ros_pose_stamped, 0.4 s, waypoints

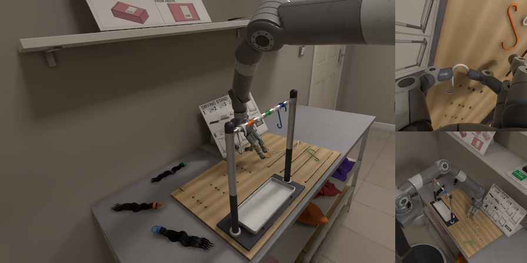R 613 -304 59, -2 0 -100, -100 2 2, 27, tips 0 -27 158, 30 101 173, 0 22 160, -30 108 170. Base. Camera 314 541 588, 49 -76 -42, -86 -49 -12
pose: {position: {x: 0.6133, y: -0.3043, z: 0.0592}, orientation: {x: 0.699, y: -0.715, z: -0.005, w: 0.006}}
gripper: {position: 0.0265}
thumb: {thumb_x: 0.0000, thumb_y: -0.0274, thumb_z: 0.1580}
index: {index_x: 0.0303, index_y: 0.1014, index_z: 0.1730}
middle: {middle_x: 0.0000, middle_y: 0.0224, middle_z: 0.1604}
ring: {ring_x: -0.0303, ring_y: 0.1079, ring_z: 0.1702}
base: {forward: 0.0000, left: 0.0000, turn_left: 0.000}

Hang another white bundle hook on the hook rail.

pose: {position: {x: 0.5935, y: -0.3502, z: 0.1492}, orientation: {x: 0.699, y: -0.715, z: -0.010, w: 0.010}}
gripper: {position: 0.0118}
thumb: {thumb_x: 0.0000, thumb_y: -0.0247, thumb_z: 0.1565}
index: {index_x: 0.0303, index_y: 0.1001, index_z: 0.1736}
middle: {middle_x: 0.0000, middle_y: 0.0173, middle_z: 0.1580}
ring: {ring_x: -0.0303, ring_y: 0.1018, ring_z: 0.1730}
